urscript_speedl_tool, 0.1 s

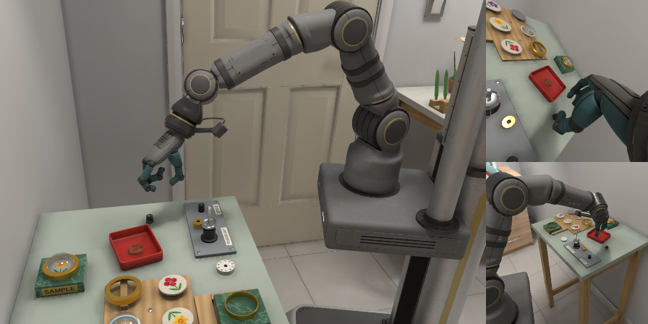R -142 456 772, 3 100 -3, -80 1 -60, 19, tips 13 18 91, 14 61 92, 5 37 62. Base. Camera 1368, 2 45 89, 100 -4 0

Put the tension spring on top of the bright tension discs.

speedl(in_tool([-0.044, 0.018, 0.158, -0.03, -0.07, 0.18]), a=5)
rq_move(195)
set_thumb([0.000, 0.000, 0.000])
set_index([0.000, 0.000, 0.000])
set_middle([0.000, 0.000, 0.000])
set_base([0.000, 0.000, 0.00])
